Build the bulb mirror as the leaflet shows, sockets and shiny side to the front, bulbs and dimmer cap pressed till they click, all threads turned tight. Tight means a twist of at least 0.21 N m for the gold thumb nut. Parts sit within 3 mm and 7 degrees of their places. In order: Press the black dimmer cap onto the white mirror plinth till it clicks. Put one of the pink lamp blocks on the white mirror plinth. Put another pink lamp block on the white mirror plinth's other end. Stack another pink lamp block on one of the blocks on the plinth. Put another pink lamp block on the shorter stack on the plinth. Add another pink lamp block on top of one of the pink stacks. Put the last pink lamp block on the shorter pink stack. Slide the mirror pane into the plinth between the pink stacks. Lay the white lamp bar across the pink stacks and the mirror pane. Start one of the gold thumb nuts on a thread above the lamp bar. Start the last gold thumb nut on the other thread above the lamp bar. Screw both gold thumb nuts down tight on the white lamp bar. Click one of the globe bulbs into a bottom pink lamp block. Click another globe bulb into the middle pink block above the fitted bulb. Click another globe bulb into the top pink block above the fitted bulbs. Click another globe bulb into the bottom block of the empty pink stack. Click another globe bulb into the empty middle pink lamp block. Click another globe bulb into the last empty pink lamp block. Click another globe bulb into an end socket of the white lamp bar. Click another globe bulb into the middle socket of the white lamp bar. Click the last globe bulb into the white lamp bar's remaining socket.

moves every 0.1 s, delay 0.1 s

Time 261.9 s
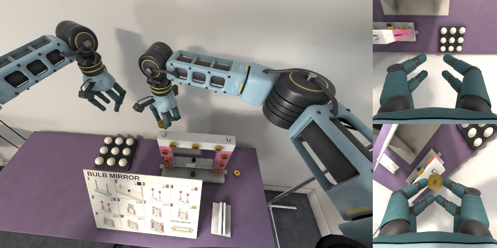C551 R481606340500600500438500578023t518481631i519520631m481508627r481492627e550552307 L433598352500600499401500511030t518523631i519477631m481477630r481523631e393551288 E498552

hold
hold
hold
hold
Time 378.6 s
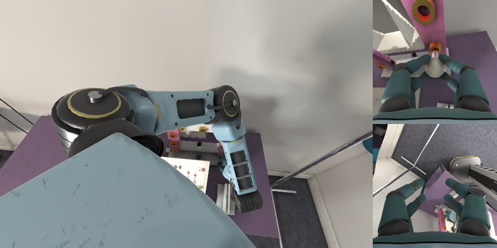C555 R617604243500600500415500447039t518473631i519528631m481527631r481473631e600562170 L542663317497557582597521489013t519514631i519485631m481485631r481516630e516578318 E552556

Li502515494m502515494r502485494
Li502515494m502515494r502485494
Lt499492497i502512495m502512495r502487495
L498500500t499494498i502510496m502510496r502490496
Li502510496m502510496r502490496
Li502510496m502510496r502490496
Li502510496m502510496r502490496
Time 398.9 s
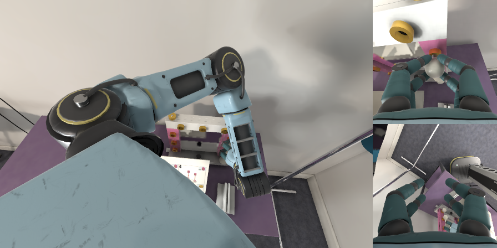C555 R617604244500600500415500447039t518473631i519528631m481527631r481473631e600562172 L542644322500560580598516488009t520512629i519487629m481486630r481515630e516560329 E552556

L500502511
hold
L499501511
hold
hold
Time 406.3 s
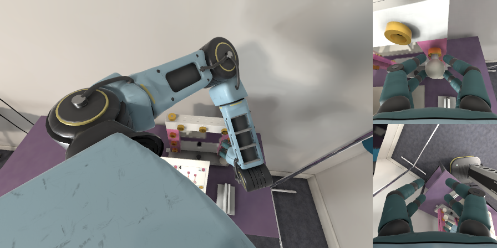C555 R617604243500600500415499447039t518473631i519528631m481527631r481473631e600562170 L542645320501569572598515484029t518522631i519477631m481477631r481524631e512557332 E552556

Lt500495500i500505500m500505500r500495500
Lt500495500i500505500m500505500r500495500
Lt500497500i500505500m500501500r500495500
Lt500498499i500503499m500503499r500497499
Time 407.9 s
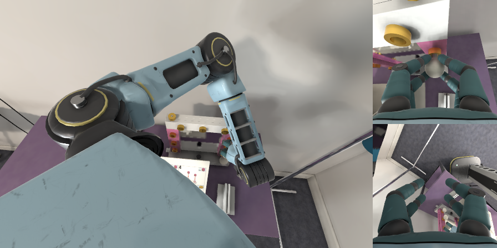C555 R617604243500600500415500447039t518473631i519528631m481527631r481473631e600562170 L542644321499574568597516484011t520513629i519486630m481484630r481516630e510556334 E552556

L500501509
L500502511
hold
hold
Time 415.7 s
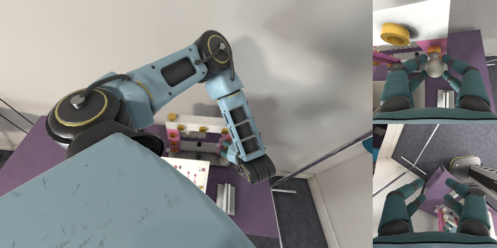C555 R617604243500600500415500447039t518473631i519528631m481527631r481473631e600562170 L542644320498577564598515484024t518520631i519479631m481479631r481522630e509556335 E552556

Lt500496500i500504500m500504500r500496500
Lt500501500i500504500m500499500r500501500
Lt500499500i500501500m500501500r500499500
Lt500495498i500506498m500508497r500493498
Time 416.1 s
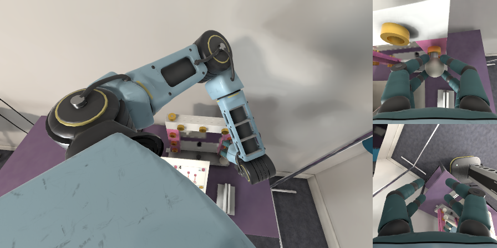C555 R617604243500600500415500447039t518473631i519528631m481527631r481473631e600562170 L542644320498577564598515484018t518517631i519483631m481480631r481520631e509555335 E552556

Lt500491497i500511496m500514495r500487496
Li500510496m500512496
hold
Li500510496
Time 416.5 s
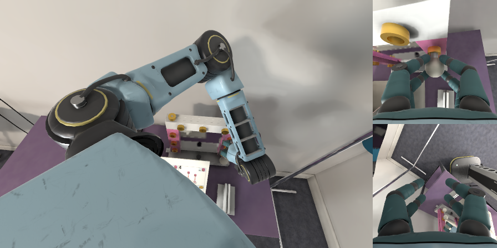C555 R617604243500600500415499447039t518473631i519528631m481527631r481473631e600562170 L542644320498577564598515484015t518515630i519484630m481482630r481519631e509555335 E552556

Lm500512496
L498499499r500488496
L498498495499500500500i500510496
L497497490498501501500m500513496
L497497486497501501500t500493498i500511496r500487496
L497497485496501501500
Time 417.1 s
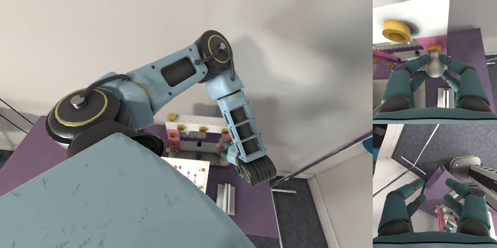C555 R617604243500600500415499447039t518473631i519528631m481527631r481473631e600562170 L542644318498578563597515483014t518515630i519485630m481482631r481519631e509555335 E552556

L498498490497501500500t500493497m500513495r500486495
L498499495i500512496m500514495
Lt500492497i500512495
hold
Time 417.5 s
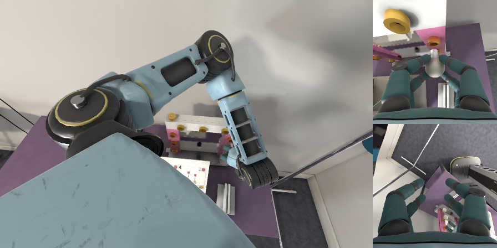C555 R617604243500600500415500447039t518473631i519528631m481527631r481473631e600562170 L542644315499580560597515482014t519515630i519485630m481482631r481519631e509555335 E552556

Li500513495m500515494r500485494
hold
Lm500516494r500484494
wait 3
L500500505
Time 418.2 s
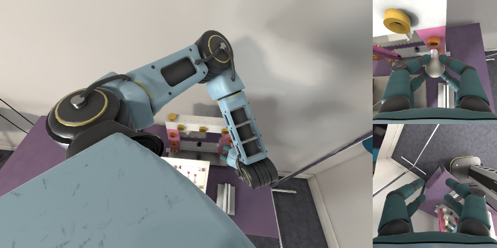C555 R617604243500600500415500447039t518473631i519528631m481527631r481473631e600562170 L541644315499580560597515482013t519514630i519485630m481483631r481519630e509555335 E552556

L500501510499500500500
L500501513
L500501512
hold
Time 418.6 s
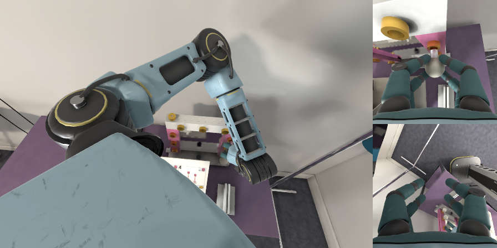C555 R617604243500600500415500447039t518473631i519528631m481527631r481473631e600562170 L542644318498580559597515482013t519514630i519485630m481483631r481519630e508555336 E552556

hold
hold
hold
L499500503t499486494i501522489m501525488r501475488
L499500507t499479490i501532481m501534480r501466480
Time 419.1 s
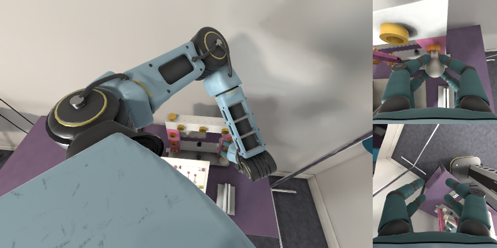C555 R617604243500600500415500447039t518473631i519528631m481527631r481473631e600562170 L542644319499580559597515482013t519514630i519485630m481483630r481518630e507555337 E552556

L499501509m501535480r501465480
L499501509
L499502507m501534480
L500502509i501530482m501534480r501465480
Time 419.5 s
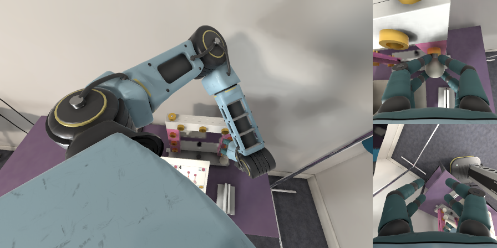C555 R617604243500600500415500447039t518473631i519528631m481527631r481473631e600562170 L542644321499581559597515482010t519513629i519487629m481483630r481518630e506554338 E552556

L500503511
L500503512
hold
L500503511t500480490i500530481r500466481
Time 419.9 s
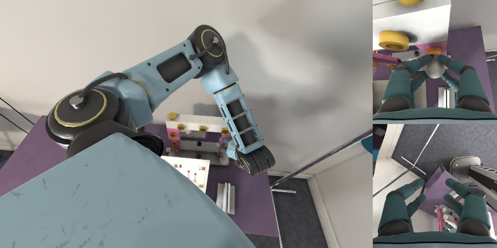C555 R618604244500600500415500447039t518473631i519528631m481527631r481473631e600562172 L543644323498581559597515482009t519512629i519487629m481483630r481518630e506554340 E552556

hold
hold
hold
L500501504
L499500499
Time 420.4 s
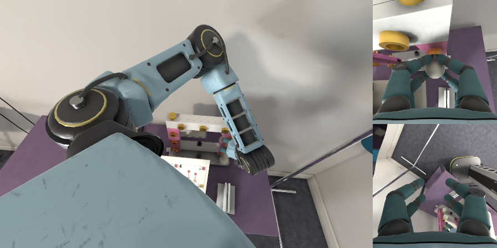C555 R618604245500600500415500447039t518473631i519528631m481527631r481473631e600562173 L543645323498581559597515482006t520510628i519488629m481483630r481518630e506554340 E552556

L498500498
hold
hold
hold
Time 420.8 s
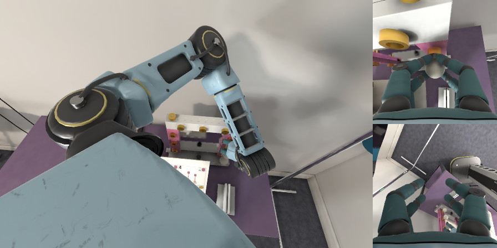C555 R617604244500600499415499447039t518473631i519528631m481527631r481473631e600562171 L542644321498581559597515482005t520509628i519488629m481483630r481518630e506554338 E552556

hold
hold
L499500498
L498500496
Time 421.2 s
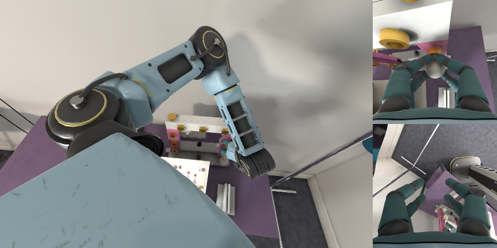C555 R617604243500600500415500447039t518473631i519528631m481527631r481473631e600562170 L542644321499580559597515482005t520509628i519488629m481483630r481518630e506554338 E552556

hold
Lt498489494i500522488m500527486r500473487
Lt498491495i500520490m500525488r500475488
hold
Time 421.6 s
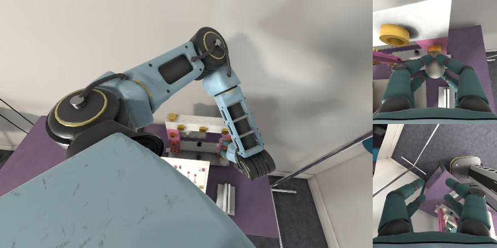C555 R617604243500600500415500447039t518473631i519528631m481527631r481473631e600562170 L542644320499580559597515482005t520509628i519488629m481483630r481518630e507555337 E552556

hold
L499500502
L500500505
L500500507
L499501508
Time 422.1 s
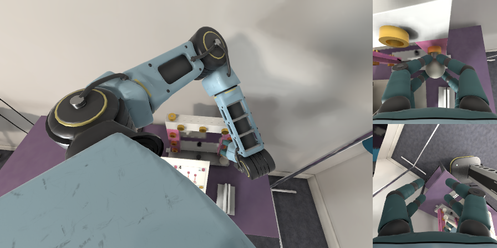C555 R617604243500600500415500447039t518473631i519528631m481527631r481473631e600562170 L542645321499580559597515482006t520510628i519488629m481483630r481519630e506555337 E552556

L499502508
L499503510t498488494i500523488m500528486r500471486
L500503512t498485493i500526485m500531483r500468483
L500504514t498483491i500529482m500534480r500465480
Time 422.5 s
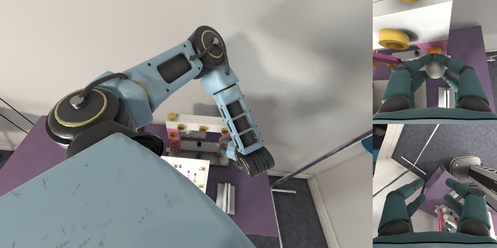C555 R618604244500600500415500447039t518473631i519528631m481527631r481473631e600562172 L542645323499581559597515482005t520510628i519488628m481484630r481519630e506555339 E552556

hold
Li500528483
hold
hold
L500502506e504499497
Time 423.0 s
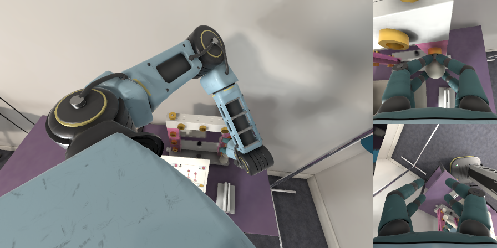C555 R618604245500600500415500447039t518473631i519528631m481527631r481473631e600562173 L542645324499581559597515482004t520509628i519489628m481484630r481519630e506555341 E552556

L499500499e507498495
L499500498
hold
hold
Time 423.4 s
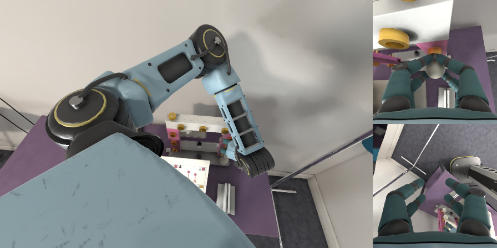C555 R617604244500600499415499447039t518473631i519528631m481527631r481473631e600562171 L542644321498581559597515482004t520509628i519489628m481484630r481519630e507554338 E552556

hold
hold
Lt498489495i500521489m500527486r500472487
Lt498491496i500519491m500524489r500475489
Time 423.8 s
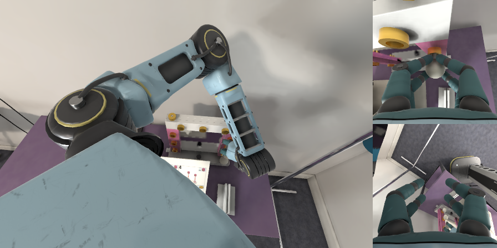C555 R617604243500600500415500447039t518473631i519528631m481527631r481473631e600562170 L542644321498580560597515482004t520509628i519489628m481484630r481519630e507554337 E552556

Lt499493497i500516493m500522490r500478490
Lt499502500i500504498m500509496r500489496
Lt499513503i500490502m500495500r500503500
Lt499517503i500484503m500489501r500508501
Lt499517503i500483503m500488501r500508501
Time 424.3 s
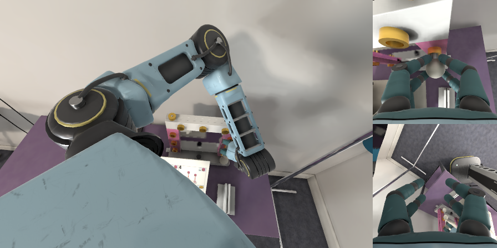C555 R617604243500600500415500447039t518473631i519528631m481527631r481473631e600562170 L542644321499580560597515482017t520517630i519484629m481481630r481521631e507553337 E552556

Lt499509501m500492501
Lt499502500i500496500m500497500r500503500
hold
Li500501500
Lt500499500i500501500
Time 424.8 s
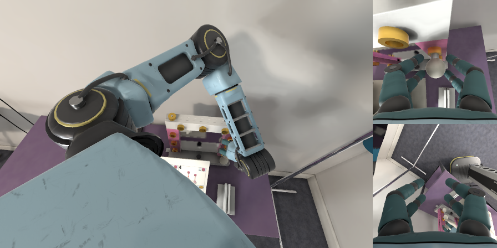C555 R617604243500600500415500447039t518473631i519528631m481527631r481473631e600562170 L542644321499580559597515482040t518528631i519472631m481472631r481528631e507554337 E552556

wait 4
L499500500503500499500
L499500500505500499500
L499500499507500498500
L499500499508500498500
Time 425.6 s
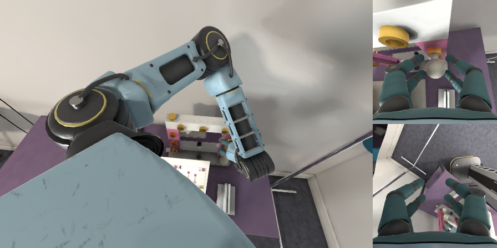C555 R617604243500600500415500447039t518473631i519528631m481527631r481473631e600562170 L542644321499578562597515482039t518528631i519472631m481472631r481528631e508554336 E552556

L498501499508500498500
L499501499508500499500
L498501499508500499500
L499500498507500498500
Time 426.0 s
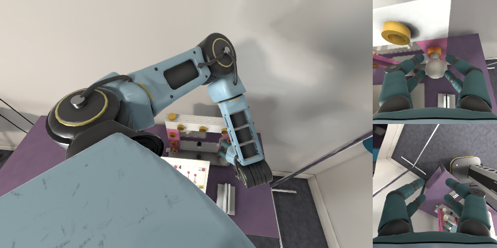C555 R617604243500600500415500447039t518473631i519528631m481527631r481473631e600562170 L542645321501572569598515484039t518528631i519472631m481472631r481528631e511556333 E552556

L499500499508499498500
L499500499507500498500
L498501499508500498500
L498501499508500498500
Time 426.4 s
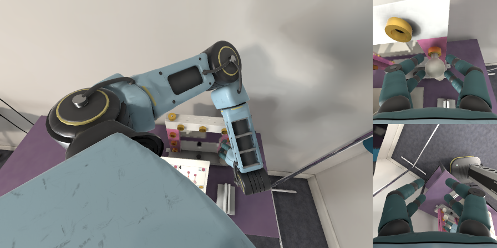C555 R617604243500600500415500447039t518473631i519528631m481527631r481473631e600562170 L542645320502566575598514485039t518528631i519472631m481472631r481528631e514558330 E552556

L499501499508500498500
L499500499507500499500
L499500499507500498500
L499500499508500498500
